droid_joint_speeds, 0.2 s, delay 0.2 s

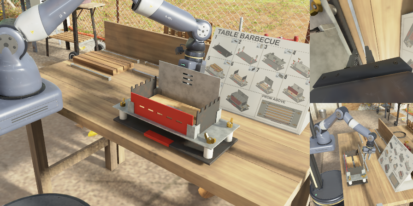R joints 42 63 52 -9 74 -129, 459 -403 87, -22 1 -98, 98 0 -22, 24. Torso joints 533. Base. Camera -437 -985 582, 69 56 -45, 64 -77 2

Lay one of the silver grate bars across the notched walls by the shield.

[0.00, 0.01, 0.01, 0.00, -0.02, 0.00, 0.78, 0.000, 0.000, 0.000, 0.00]
